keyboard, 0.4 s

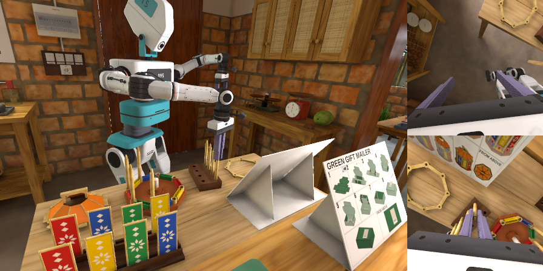R 84 384 785, 0 100 0, -61 0 -79, 13. L 124 238 1358, 0 100 0, -44 0 -90, 128. Base. Camera 538, 2 35 94, 100 -6 0

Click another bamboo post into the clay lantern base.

R> a18 r33 s16 x12
